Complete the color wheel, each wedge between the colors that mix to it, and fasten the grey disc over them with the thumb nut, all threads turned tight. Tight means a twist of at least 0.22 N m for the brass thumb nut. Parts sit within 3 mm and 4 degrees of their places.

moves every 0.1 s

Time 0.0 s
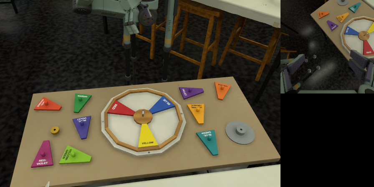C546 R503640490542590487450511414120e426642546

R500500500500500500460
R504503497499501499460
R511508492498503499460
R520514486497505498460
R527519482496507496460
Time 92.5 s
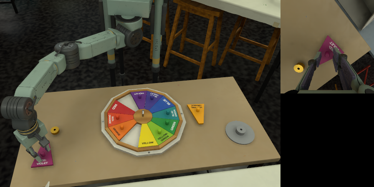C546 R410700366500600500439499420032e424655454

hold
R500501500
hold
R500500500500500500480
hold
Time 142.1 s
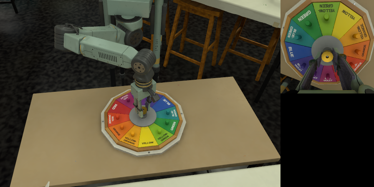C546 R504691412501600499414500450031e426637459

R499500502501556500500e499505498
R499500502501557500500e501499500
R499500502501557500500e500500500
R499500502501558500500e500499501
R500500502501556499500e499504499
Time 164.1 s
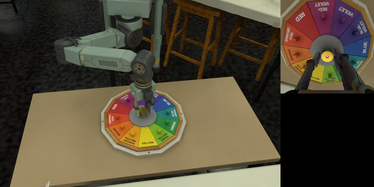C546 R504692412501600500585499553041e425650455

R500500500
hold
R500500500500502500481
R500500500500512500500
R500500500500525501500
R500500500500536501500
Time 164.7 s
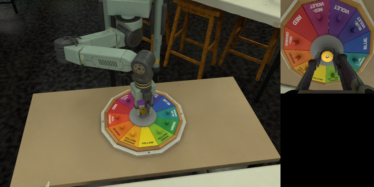C546 R503692412500600500593500537032e426648455

R501500500500542500500
R500500500500544500500
R501500500500544500500
R500500500500545500500
R501500500500544500500
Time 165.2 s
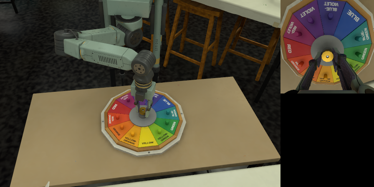C546 R503692412500600500592500460031e426641458

R500500500500545500500
R500500500500545500500e499497502
R500500500500544500500
R500500500500544500500e500497501
R500500500500545500500e499503499
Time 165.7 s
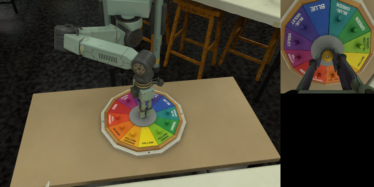C546 R504692412500600500535500406031e426637459

R500500500500543500500
R500500500500493500500e500498501
hold
hold
hold
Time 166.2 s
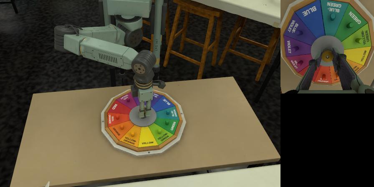C546 R504693412500600500525500403031e426638459

hold
R499500500500506500500
R499500500500513500500
R499500500500515500500
R499500500500515501500e500502499
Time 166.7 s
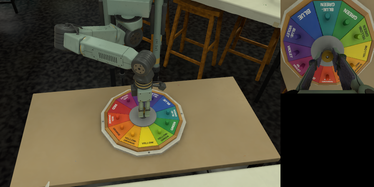C546 R504693412501600500510500400031e426637459

R499500500500514501500e499510496
R499500500500512500500
R498500500500508500500
hold
hold
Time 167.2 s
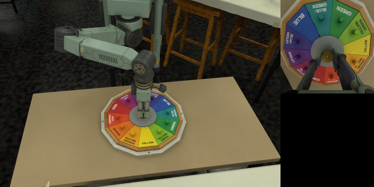C546 R504693412501600500496500400031e426639458

R499500500500505501500
R499500500500510501500
hold
R498500500500504500500
hold
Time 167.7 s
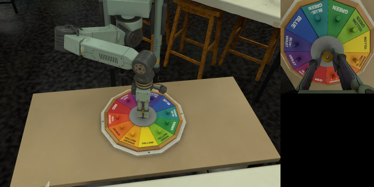C546 R504693412501600500488500401030e426638459

hold
R499500501501506501500
R499500500501510501500
R499500501500508500500
R499500501500504500500
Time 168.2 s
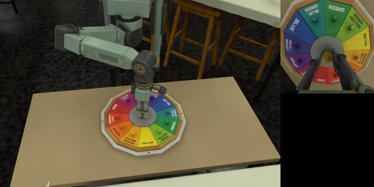C546 R504693412501600500480500402030e427637459

hold
hold
R499500501501501500513
hold
hold
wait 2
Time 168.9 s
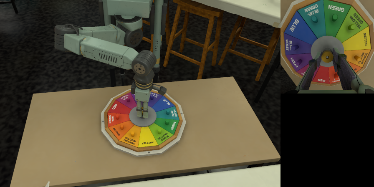C546 R504693412501600500479500402035e426637459

R499500500500501501500
hold
hold
R500495500500500500526
R500486501
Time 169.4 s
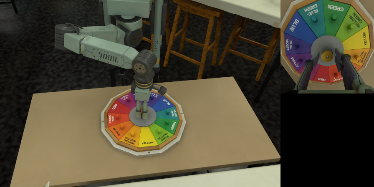C546 R504691412500600500478500402050e427637459

R500476502
R500467503
R499462505
R499460509
R498464513
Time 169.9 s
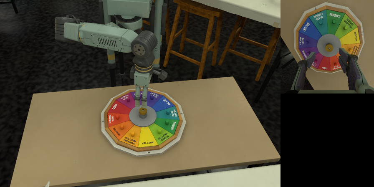C546 R504673415500600500478500402070e428629462

R498469516
R497477516
R497483516
R498488514
R498493511
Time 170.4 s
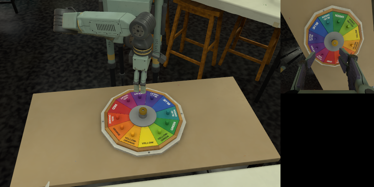C546 R502663423500600499478499402070e427624468

R499497507
R499499503
hold
R500500500
hold
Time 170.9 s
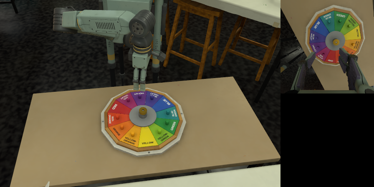C546 R502662425500600500478500402070e426624469

hold
hold
hold
hold
hold
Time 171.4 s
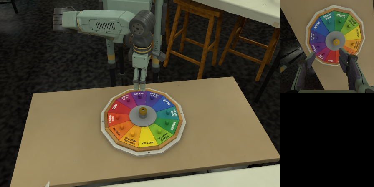C546 R502663425500600500478500402070e426624469

done
